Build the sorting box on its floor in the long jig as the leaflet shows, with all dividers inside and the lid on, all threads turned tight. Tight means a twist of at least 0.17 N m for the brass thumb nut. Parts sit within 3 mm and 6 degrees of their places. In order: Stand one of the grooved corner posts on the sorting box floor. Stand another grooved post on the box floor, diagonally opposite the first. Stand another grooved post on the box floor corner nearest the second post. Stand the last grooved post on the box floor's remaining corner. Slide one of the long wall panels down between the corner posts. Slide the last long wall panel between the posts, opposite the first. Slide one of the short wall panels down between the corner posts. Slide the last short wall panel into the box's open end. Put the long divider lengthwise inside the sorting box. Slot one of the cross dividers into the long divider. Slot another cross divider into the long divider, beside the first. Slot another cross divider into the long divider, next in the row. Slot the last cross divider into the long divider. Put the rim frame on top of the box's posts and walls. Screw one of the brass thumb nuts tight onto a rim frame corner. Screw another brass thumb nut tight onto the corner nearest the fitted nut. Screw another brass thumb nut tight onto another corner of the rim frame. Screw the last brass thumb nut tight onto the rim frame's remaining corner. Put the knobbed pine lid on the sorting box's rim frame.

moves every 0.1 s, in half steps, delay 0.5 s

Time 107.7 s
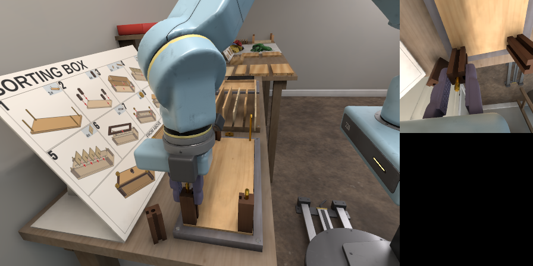C527 R493564314500600500597500477028e542460355

R482444497500472500500
R464464498502456499500
R458486497500444500500
R455506496499442498500
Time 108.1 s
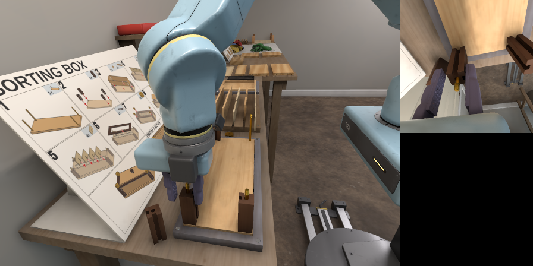C527 R493561314500600500597500477028e544457355

R453524496500442500500
R464536498500454500500
R481540499500476500500
R494530500500492500500
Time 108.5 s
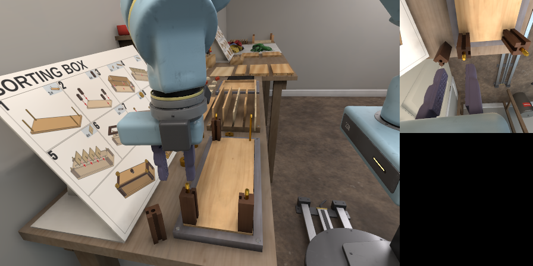C527 R489550313500600500600500502028e543458357

R498514501
R500502500
hold
hold
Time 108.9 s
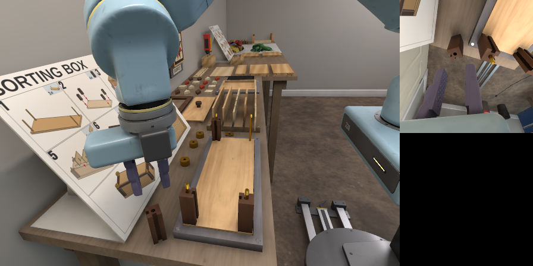C527 R480556313501600500592499539028e537467357

hold
R500510500
R500522500
R500528500
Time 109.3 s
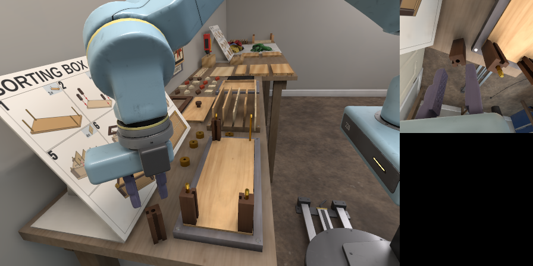C527 R480559313501600500592499540028e536468357

R500526500501500502500
R499522498
R498520499
R498520499
R499518498
